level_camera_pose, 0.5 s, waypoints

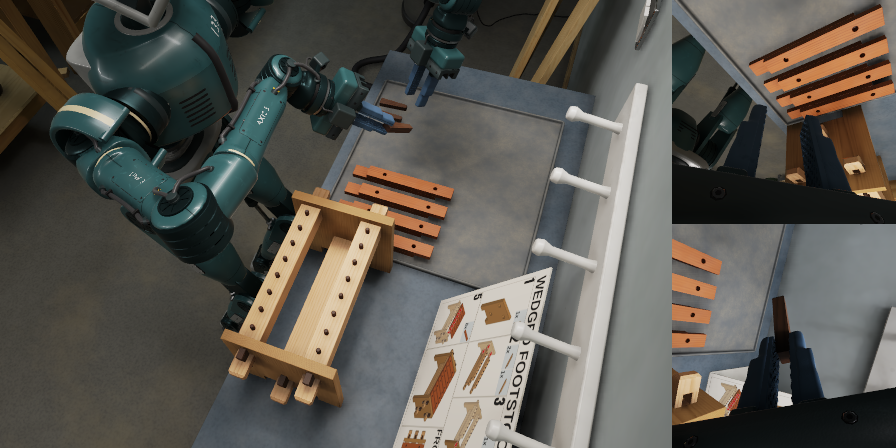R 35 739 649, 81 59 2, 56 -79 26, 11. L 108 810 783, -33 92 -22, 45 -5 -89, 30. Base. Camera 1863, -6 86 51, 100 7 0
R509685412581559502556421526011 L527703446467592478545495411030 B500500500

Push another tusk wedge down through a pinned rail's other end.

R508686406550579466585447501000 L521719470481598493502493400030
